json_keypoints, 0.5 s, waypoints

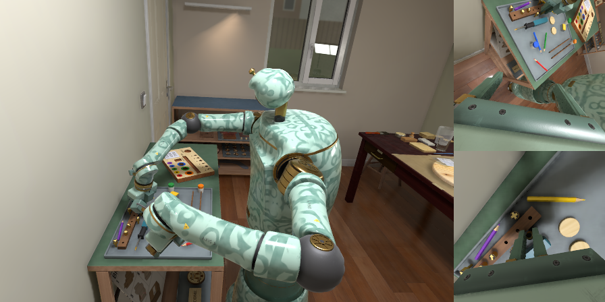R 585 -64 39, 18 -12 -98, -59 -81 0, 14. L 425 297 220, 2 -60 -80, -68 -59 43, 105. Base. Camera 367 873 735, -11 -90 -41, -99 10 6
{"right": {"points": [564.4, -49.3, 156.2, 595.4, -50.1, 39.0, 575.4, -77.8, 38.9]}, "left": {"points": [422.5, 369.2, 315.4, 382.2, 259.7, 246.9, 467.5, 333.7, 192.8]}, "base": [0.0, 0.0, 0.000]}

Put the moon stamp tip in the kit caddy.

{"right": {"points": [563.2, -51.9, 176.1, 593.7, -53.7, 58.9, 574.5, -79.8, 58.8]}, "left": {"points": [422.4, 369.0, 315.5, 382.1, 259.4, 247.0, 467.4, 333.5, 192.9]}, "base": [0.0, -0.1, 0.000]}
